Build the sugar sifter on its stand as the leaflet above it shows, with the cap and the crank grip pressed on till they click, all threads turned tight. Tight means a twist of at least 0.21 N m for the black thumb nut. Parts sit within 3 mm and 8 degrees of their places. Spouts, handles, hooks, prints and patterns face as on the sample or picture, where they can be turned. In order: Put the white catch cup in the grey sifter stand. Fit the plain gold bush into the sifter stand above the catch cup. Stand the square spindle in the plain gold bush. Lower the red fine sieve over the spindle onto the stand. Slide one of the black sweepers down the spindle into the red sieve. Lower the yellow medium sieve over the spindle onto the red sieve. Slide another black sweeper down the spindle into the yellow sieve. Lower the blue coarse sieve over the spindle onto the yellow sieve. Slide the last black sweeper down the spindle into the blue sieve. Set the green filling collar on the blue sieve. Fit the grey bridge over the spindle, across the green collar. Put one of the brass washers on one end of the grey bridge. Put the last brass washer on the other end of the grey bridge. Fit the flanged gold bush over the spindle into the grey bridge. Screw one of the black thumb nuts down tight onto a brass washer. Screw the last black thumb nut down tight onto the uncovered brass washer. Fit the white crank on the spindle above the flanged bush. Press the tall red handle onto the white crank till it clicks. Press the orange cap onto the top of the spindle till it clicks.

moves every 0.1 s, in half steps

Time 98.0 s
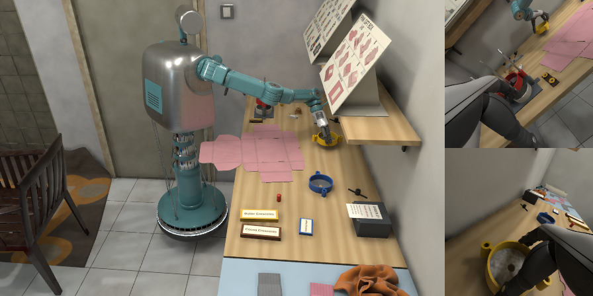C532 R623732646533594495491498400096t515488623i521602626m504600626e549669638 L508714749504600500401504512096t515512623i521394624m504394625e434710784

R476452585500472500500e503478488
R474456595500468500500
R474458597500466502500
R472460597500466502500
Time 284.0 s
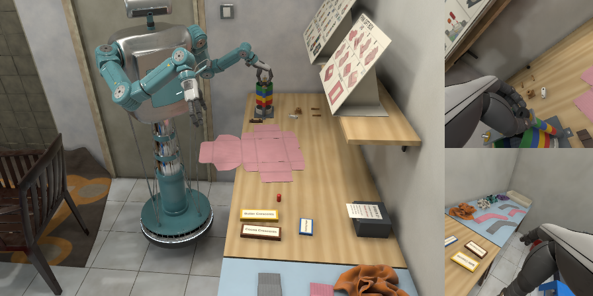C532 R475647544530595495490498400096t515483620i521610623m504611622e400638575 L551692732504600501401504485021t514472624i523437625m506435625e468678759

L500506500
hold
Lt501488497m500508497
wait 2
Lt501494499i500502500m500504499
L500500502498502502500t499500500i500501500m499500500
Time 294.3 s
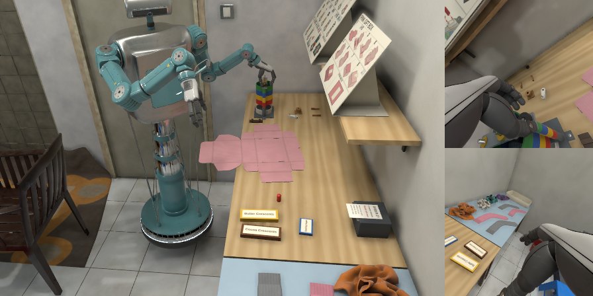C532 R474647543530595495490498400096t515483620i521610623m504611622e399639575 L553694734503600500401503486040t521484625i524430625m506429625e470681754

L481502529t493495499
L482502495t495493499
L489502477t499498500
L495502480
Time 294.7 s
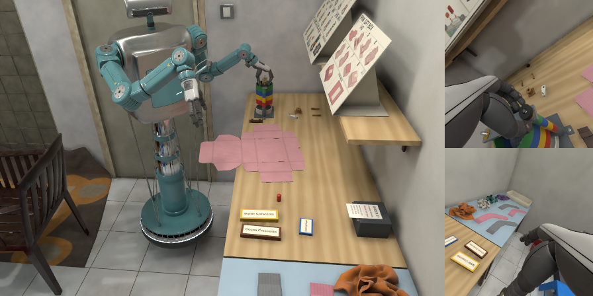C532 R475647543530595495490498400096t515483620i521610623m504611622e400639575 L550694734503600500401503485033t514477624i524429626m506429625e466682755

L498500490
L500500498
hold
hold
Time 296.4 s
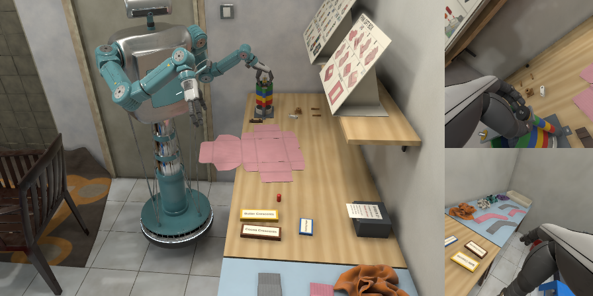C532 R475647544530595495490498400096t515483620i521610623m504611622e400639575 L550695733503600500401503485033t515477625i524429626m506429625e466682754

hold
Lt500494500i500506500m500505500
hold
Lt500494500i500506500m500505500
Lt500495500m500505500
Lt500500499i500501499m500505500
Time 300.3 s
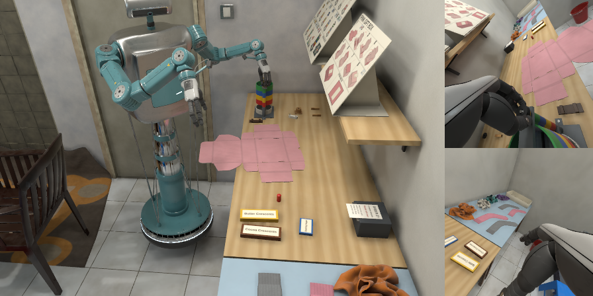C532 R475646544530595495490498400096t515483620i521610623m504611622e399638575 L551695733503600500461501592018t519469624i523435625m505438624e475663773

L498496498502514500500t493470487
L498498498502514500500
L498498498500514500500
L498498500500498500500t492470487
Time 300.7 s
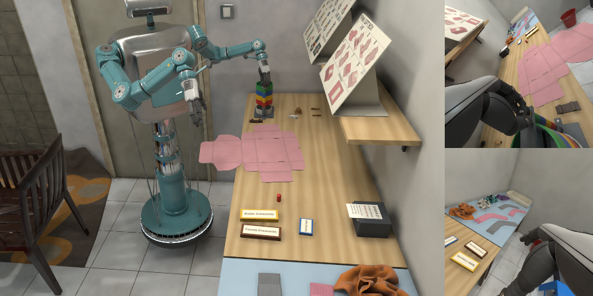C532 R475646544530595495490498400096t515483620i521610623m504611622e399638575 L551695733503600500468501595018t519470624i523435625m505438624e477662773

hold
hold
hold
Lt493471487i498517494
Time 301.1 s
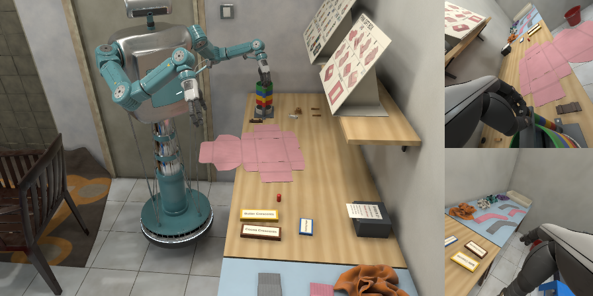C532 R475647544530595495490498400096t515483620i521610623m504611622e399638575 L551695733503600500464501593018t517469624i524435625m505437624e476662773

hold
hold
Lt494479493i498512497m500508497
Lt499494498i499503499m500503499
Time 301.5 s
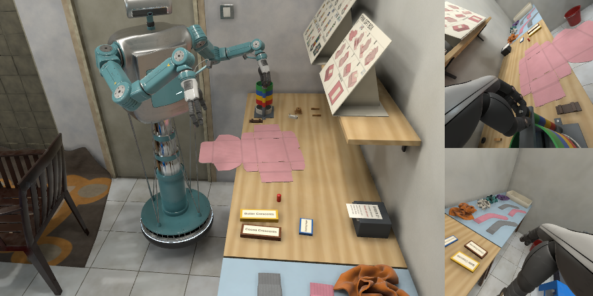C532 R475647544530595495490498400096t515483620i521610623m504611622e399638575 L551695733503600500464501593020t515470624i524435626m505437625e476662773

Lt501500500i500499500m500499500
Lt501501500i500499500
L500500500t500501500i500498500m500498500
Lt500502500i500498500m500498500
Lt499506500i500494500m500494500
Lt499506500i500496500m501494500
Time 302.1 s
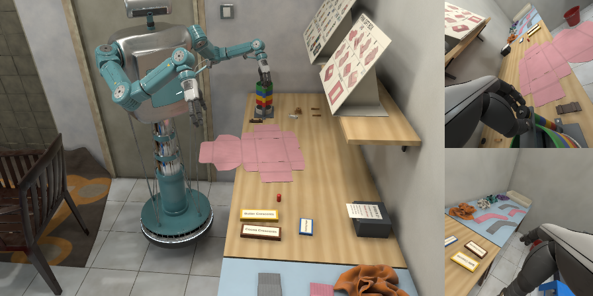C532 R475647544530595495490498400096t515483620i521610623m504611622e399638575 L551695733503600500465501594030t516475624i524429626m505431625e477662773

Lt499504500m501496500
hold
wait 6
L500496498
L498480496
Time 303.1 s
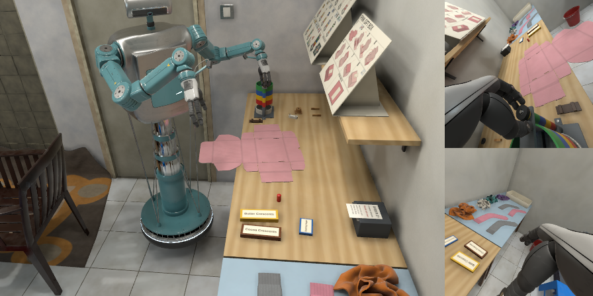C532 R475647544530595495490498400096t515483620i521610623m504611622e399638575 L551694733503600501465501594034t516478624i524429626m506429625e477662773

L496464490
L485456467
L477456439
L466468412
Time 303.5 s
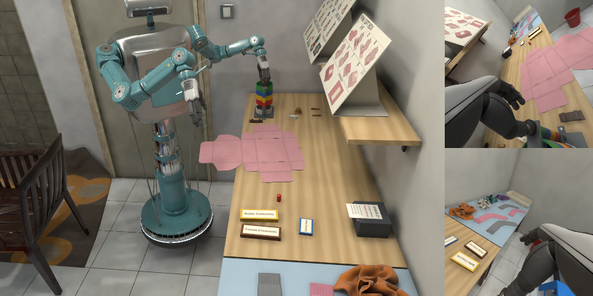C532 R475646544530595495490498400096t515483620i521610623m504611622e400638575 L548686726503600501465501594035t516478624i524429626m506429625e478661773

L461482398498498502500
L459488390
L459488390
L459488390
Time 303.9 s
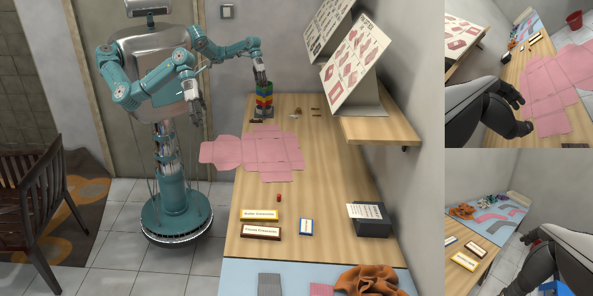C532 R475647544530595495490498400096t515483620i521610623m504611622e400638575 L540683704503600500464500593035t516478624i524428626m506429625e483661771

L459488390496500500500
L457488390
L457488390496498502500
L459488390
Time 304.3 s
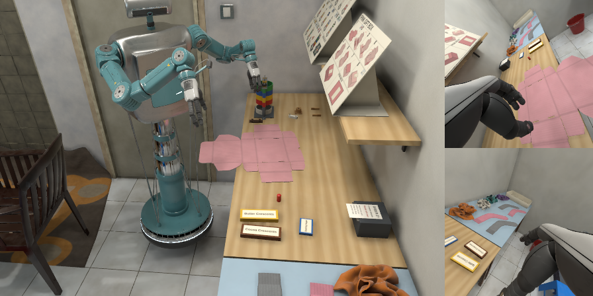C532 R475646544530595495490498400096t515483620i521610623m504611622e400638575 L531680681503600499463502593035t516478624i524428626m506429625e497659765

L461488390
L462490400
L466490408e571478427
L466490408496498502500e546524402
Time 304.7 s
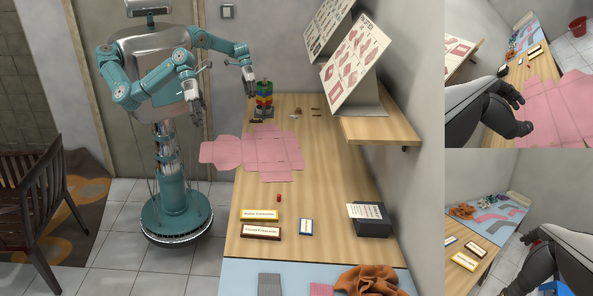C532 R475647543530595495490498401096t515483620i521610623m504611622e399638575 L523678660502600499463502593035t516478624i524428626m506429625e515652752

L464490400e530556377
L461490394e516560363
L459488392
L462488406498500500500
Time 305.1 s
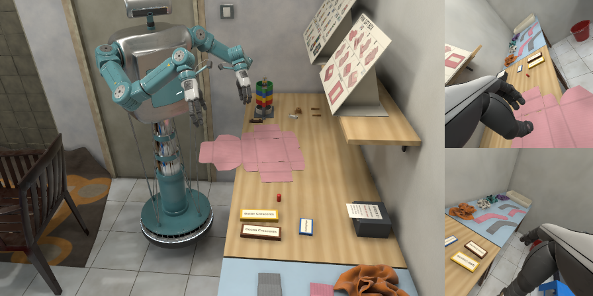C532 R475646543530595495490498400096t515483620i521610623m504611622e400638575 L516676638501600498462503592035t516478624i524428626m506429625e519663725

L473490433
L486494459
L495498484
hold
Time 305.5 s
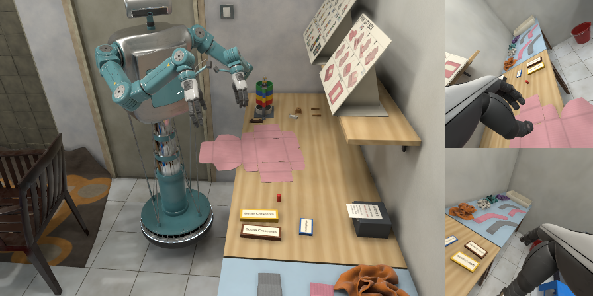C532 R475647543530595495490498400096t515483620i521610623m504611622e399638575 L512675628502600497462503592035t516478624i524428626m506429625e519665712

hold
L500500500
hold
L500502498
hold
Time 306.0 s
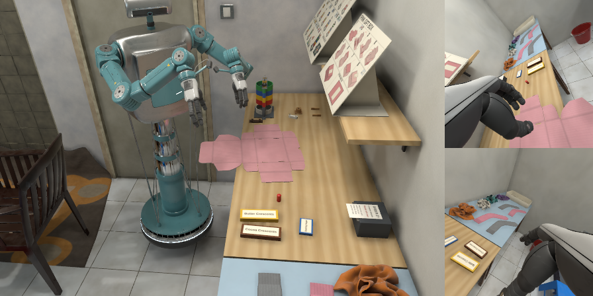C532 R475647544530595495490498400096t515483620i521610623m504611622e399638575 L512675628502600497462503592035t516478624i524428626m506429625e519665712

hold
hold
B500503499
B499511495
B499522489
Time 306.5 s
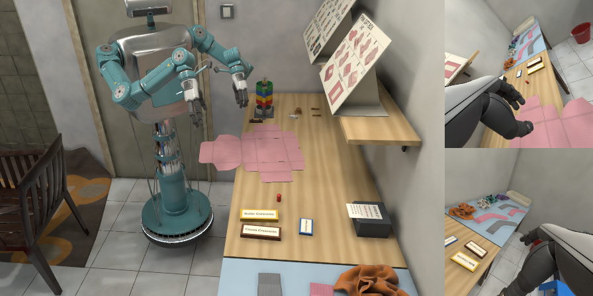C532 R475647544530595495490499401096t515483620i521610623m504611622e400638576 L513675628502600497463503593035t516478624i524428626m506429625e520665713

B498534483
B498545478
B498553475
B498558472
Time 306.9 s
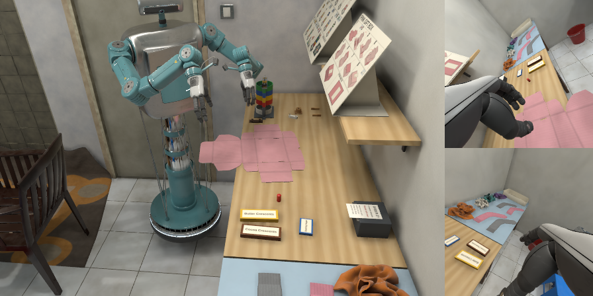C532 R480646552530595493483498401096t515483620i521610623m504611622e407638589 L523675634502600497468503595035t516478624i524428626m506429625e536665717

B498562470
L500500500 B497564468
B497563469
B498560471
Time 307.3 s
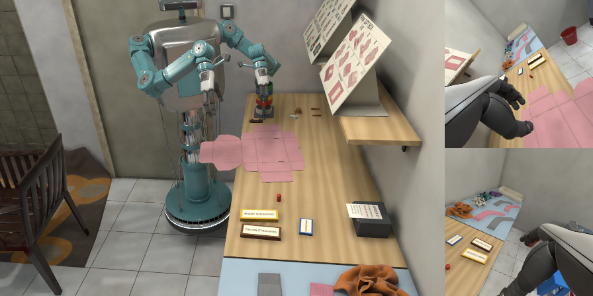C532 R489646564529595491474498403096t515483620i521610623m504611622e420638607 L540675641501600497478503597035t516478624i524428626m506429625e560665723

B498555473
B498547476
B498538481
B499528487
